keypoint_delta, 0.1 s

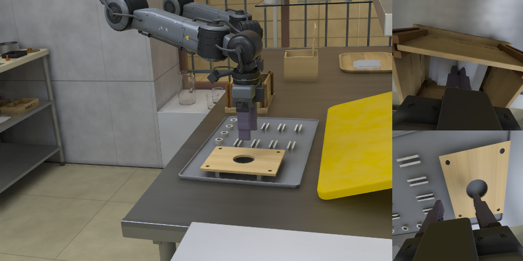R 99 436 1179, 0 100 0, -32 0 -95, 62. L 152 480 1659, 0 100 0, -27 0 -96, 4. Base. Camera 523, -2 34 94, 100 7 0

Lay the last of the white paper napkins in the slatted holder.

L500511500502501504499501495 B500500500
